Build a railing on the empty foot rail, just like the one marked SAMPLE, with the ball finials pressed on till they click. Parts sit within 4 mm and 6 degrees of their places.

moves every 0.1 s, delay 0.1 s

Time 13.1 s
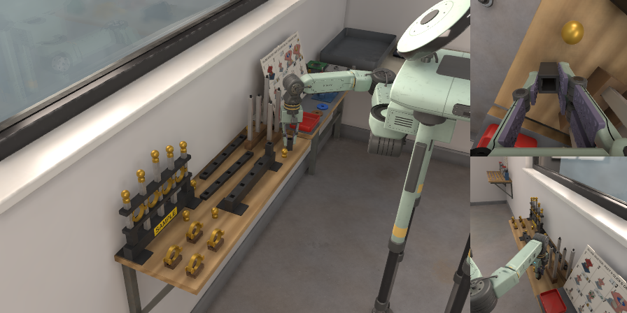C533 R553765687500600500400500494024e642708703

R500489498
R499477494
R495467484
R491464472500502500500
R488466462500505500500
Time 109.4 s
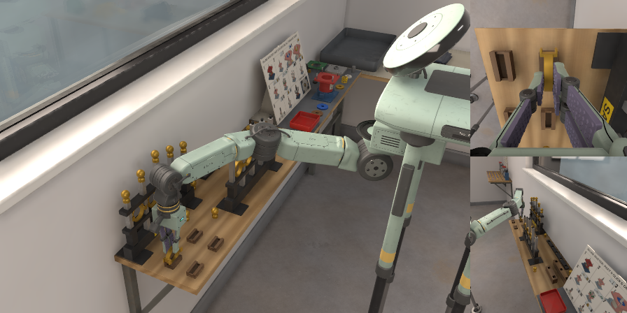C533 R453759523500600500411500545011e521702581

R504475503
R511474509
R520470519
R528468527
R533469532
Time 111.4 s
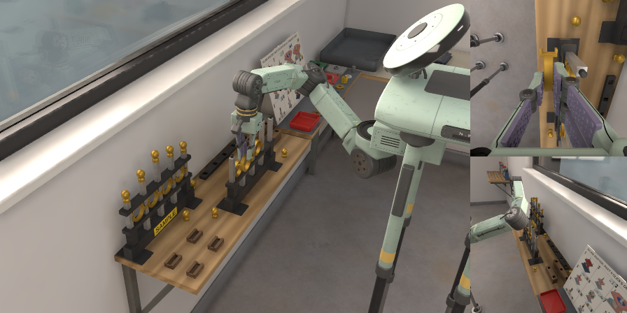C533 R510715591499600500411499545011e570682657

R526488547
R524488548
R524488550e542505515
R523488549500501499500e547495509
R522488549e548491505
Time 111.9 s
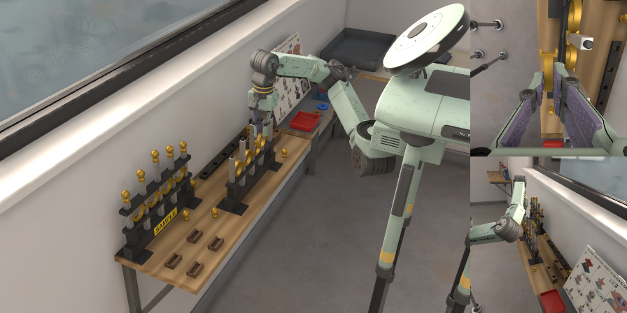C533 R523709616500600500411500545011e593684666

R521488551e542496504
R517489550e537494500
R511490549e528494498
R502492538
R493495528
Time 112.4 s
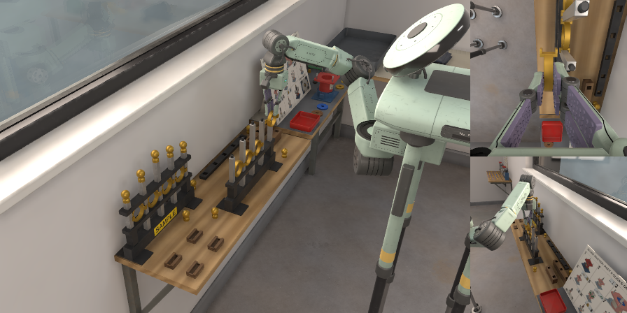C533 R531703643500600499411500546011e609681666

R488497519
R487498512
R492499505
hold
hold
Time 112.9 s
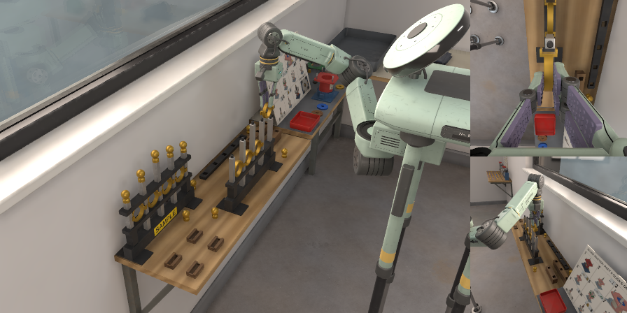C533 R527702649501600500411501546011e605681666

hold
R499505499
R499511499
R499516500500500501500
R500519500
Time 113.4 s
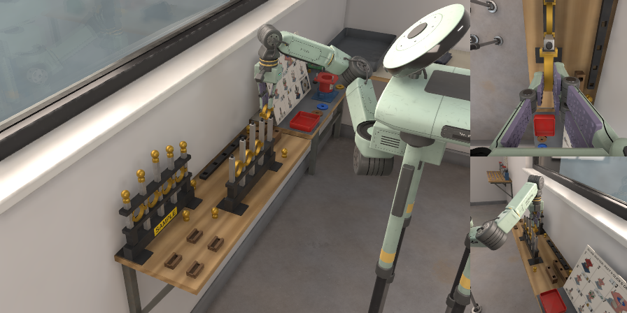C533 R526706649500600500411500546011e606683667

R500526500e508508504
R500533500e512501501
R500536500e512505502
R500536500e508511504
R500532501500500500500
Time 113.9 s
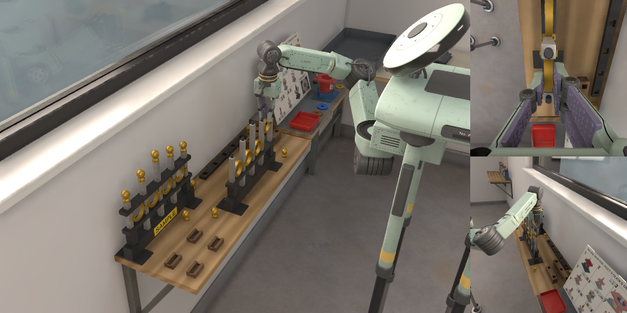C533 R526721649500600500411500546011e611687669

R500526501
R500517500
R500510500
hold
R500501500
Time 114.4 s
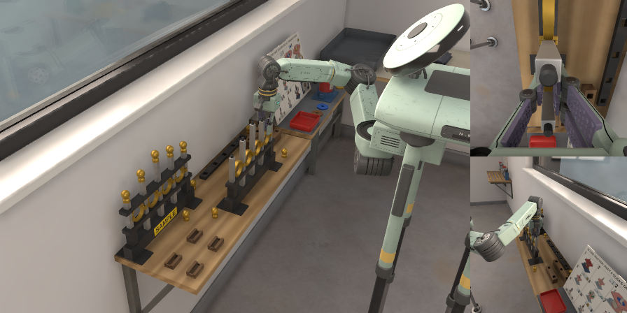C533 R526731649500600500411500546011e612691671

hold
hold
R500501500500500500514
hold
hold
hold
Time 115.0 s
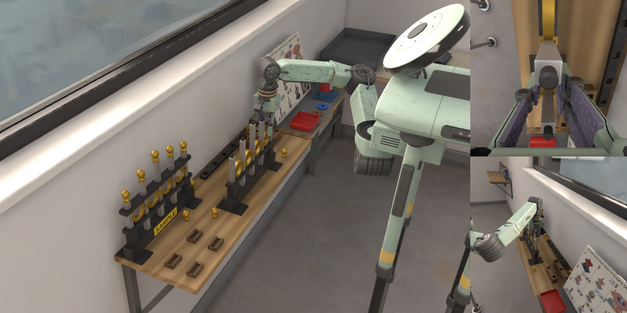C533 R526732649500600500411499546025e612691671

hold
hold
R501495500
R501485499
R504480498
R508482497
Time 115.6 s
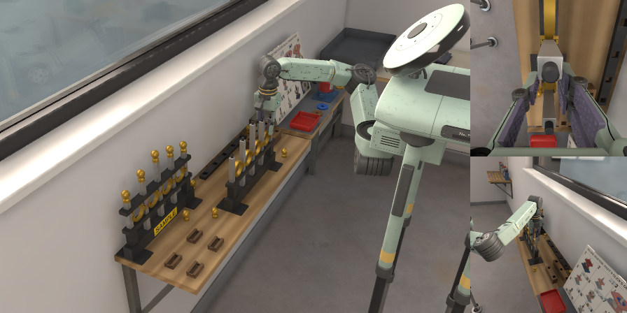C533 R527727649499600500411499546025e612689670

R516486493
R525489486
R534497480
R542507477
R544517478
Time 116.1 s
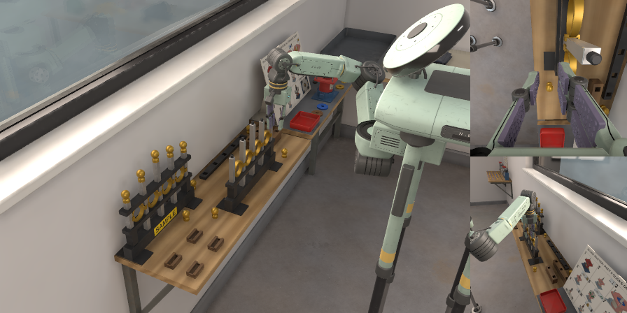C533 R539723642499600501411499546025e624688668

R542524479
R534524482
R524519487
R514511493
hold
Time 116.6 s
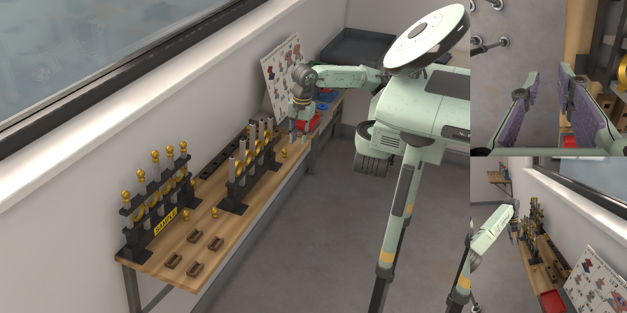C533 R557733634499600501411499546025e638695667

hold
hold
B502500495
B510499482
B520499465
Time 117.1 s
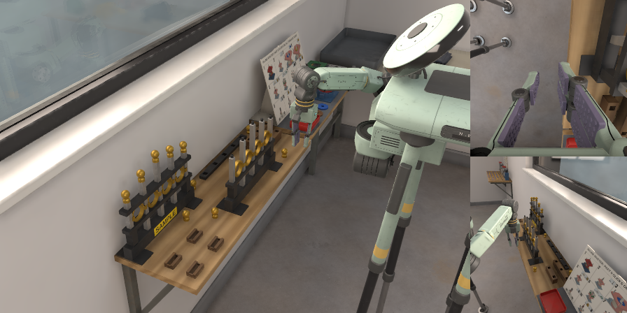C533 R558733634499600501412499547025e639695668

B529498449
B533498441
B533498440
B529499447
B522499461
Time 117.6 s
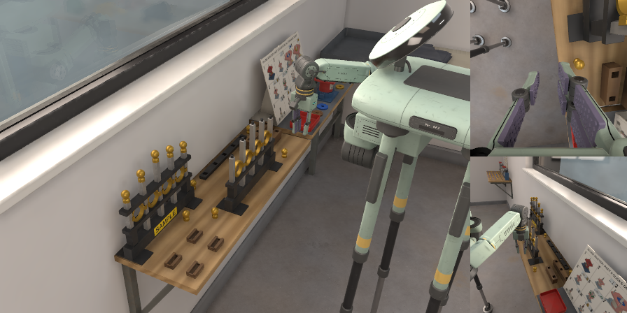C533 R561734662500600500422499563025e648695679

B512499479
hold
hold
hold
hold
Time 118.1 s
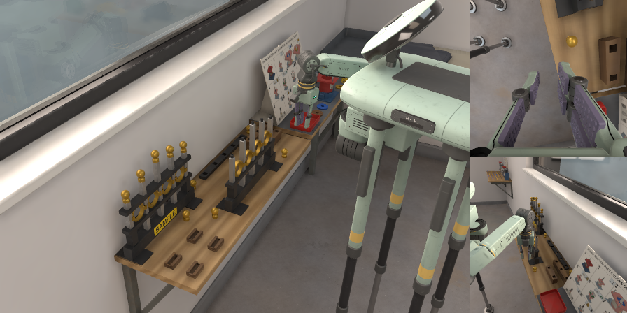C533 R563733669500600500426499567025e650695681

hold
hold
R488503503
R474507508500499500500
R459511512501497501500
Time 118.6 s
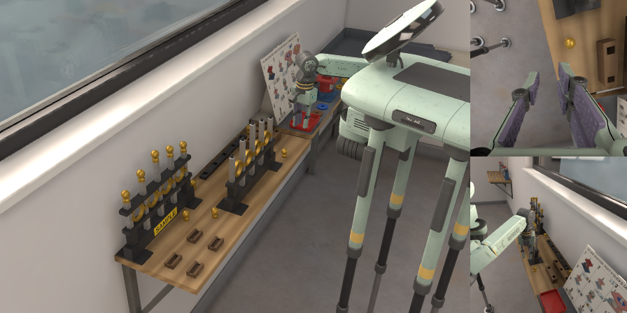C533 R558735670500600500425500566025e645694684

R452512513502495502500
R448514513502494503500
R448515512502494503511
R447517510502494503500
R447518506502494503500
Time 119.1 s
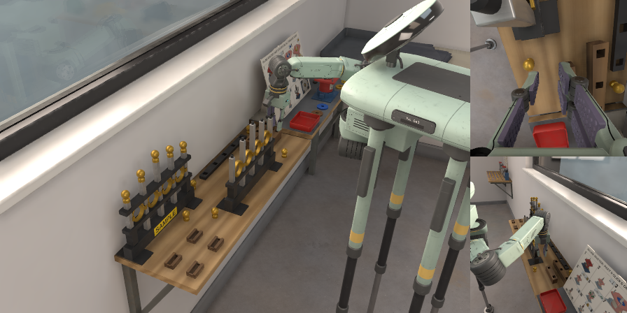C533 R531742676497600502419496559032e621695693

R447520501502494503500
R447521497502494504500
R449522492502494504500
R449523489502494504500
R452521489502494503500
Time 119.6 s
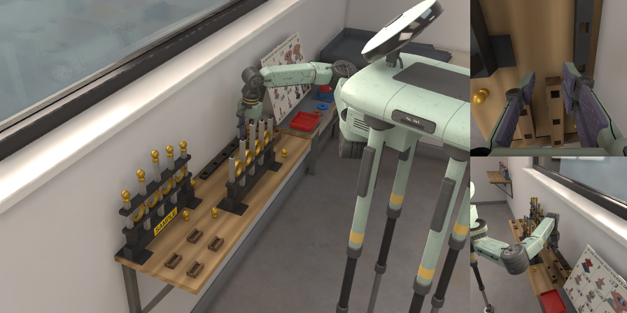C533 R504754674492600504414491550036e596699696

R455520489502495503500
R465516491
R477510494501498502500
R489504497
R497501499
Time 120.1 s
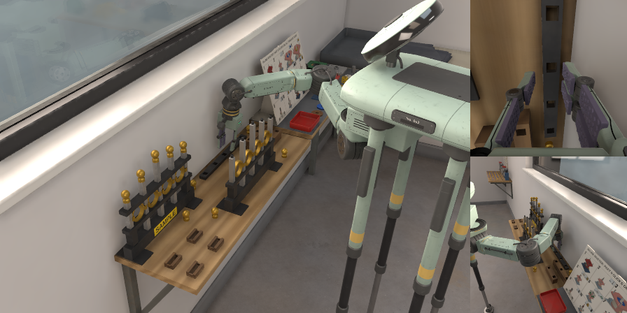C533 R489761670489599506411488545036e581702695

hold
hold
R499509500
R498518501
R497521501
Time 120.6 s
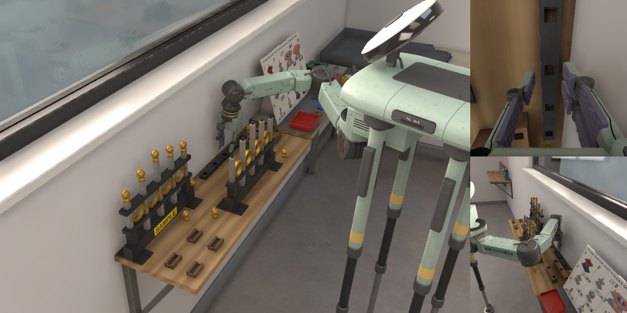C533 R488764670489599506411487545036e581704695

R498516501
R500511500
R502508499499501499500
R506505497498501497500
R509503495497500494500
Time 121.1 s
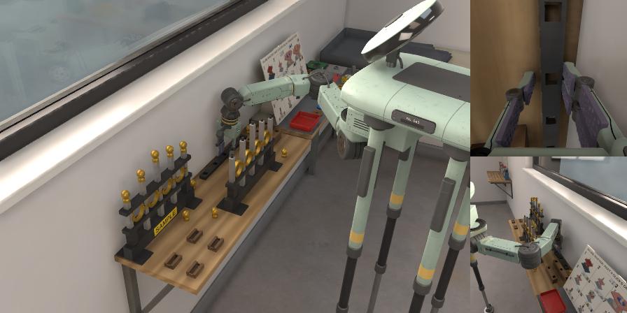C533 R489770670491599505412490546036e580706696

R509503495496499493500
R507502496496500493500
R505501497
R502500498499500498500
hold
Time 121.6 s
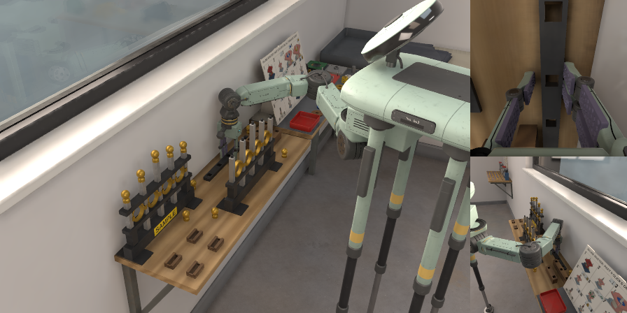C533 R492771668500600500411500545036e578707695

R500500501500500500464
hold
hold
hold
hold
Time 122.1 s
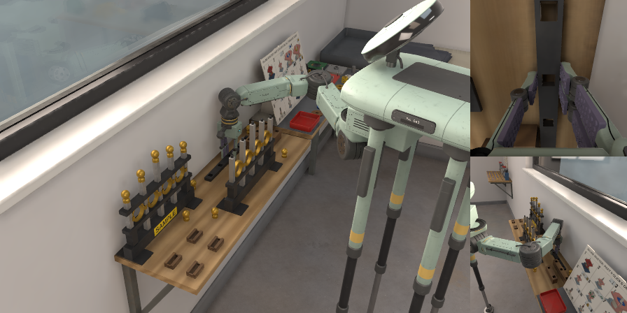C533 R492771668500600500411500545028e578707695

hold
hold
hold
hold
hold
R499488499
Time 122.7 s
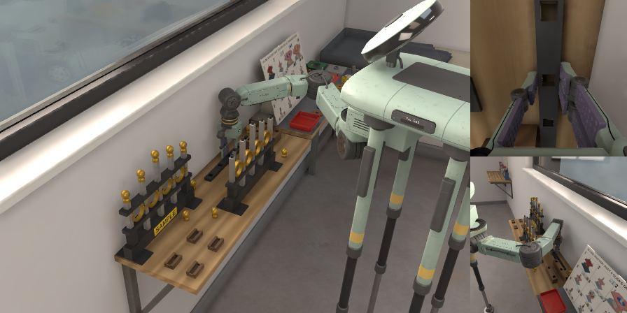C533 R492771668500600500411500545027e578707695

R499474498
R500463494
R501459490
R508455482
R515454475
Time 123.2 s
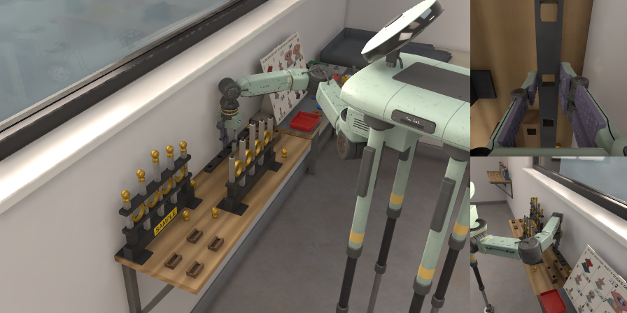C533 R492755665499600500411499546027e579697693

R520455471
R521455471
R517453473
R513449474
R510447475
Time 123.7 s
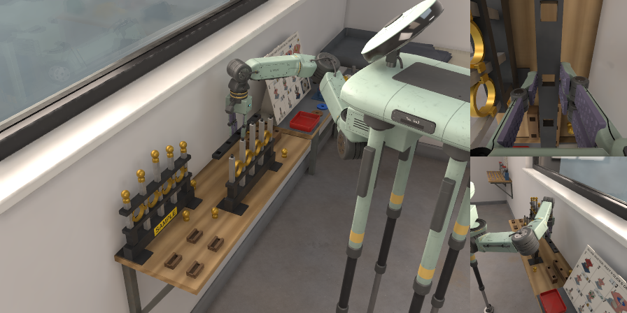C533 R503727649499600500411499545027e582684689

R509448476
R510450473
R512453469
R514463464e487490490
R516475462500501499500e485496493
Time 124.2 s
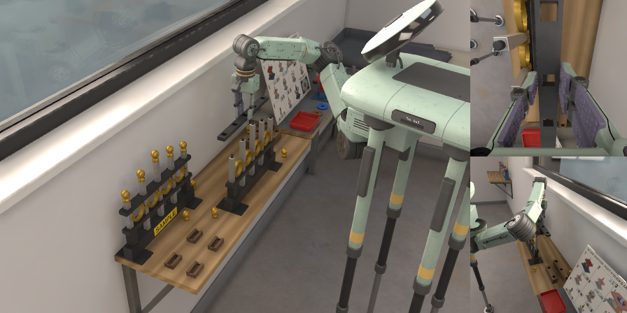C533 R508704636499600500411499546027e579672682

R513490468
R510498477
R506502489499500500500
R502501497
hold
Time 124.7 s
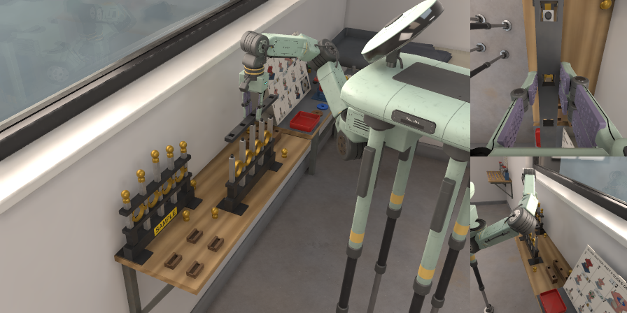C533 R514701624500600500411500546027e577671680

hold
R499505500
R499510500500499500500
R500513500
R500515500
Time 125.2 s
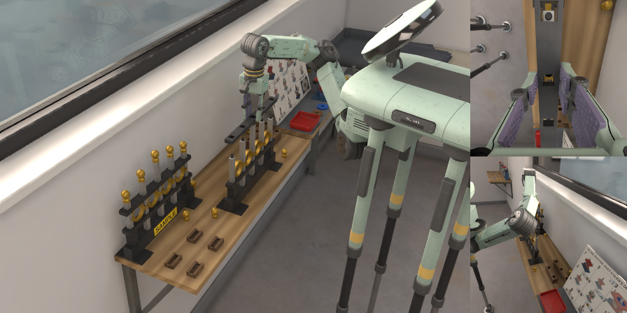C533 R513703624500600500411500545027e577672681

R500522500
R500530500
R500534500
R500534500
R500530500
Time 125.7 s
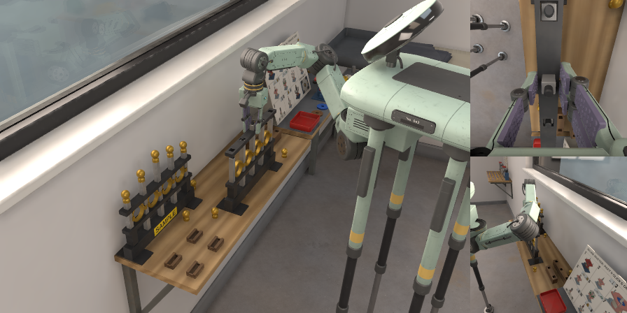C533 R513719624500600500411500545027e577678685

R501525500
R501516500
R500509500
R500504500
hold
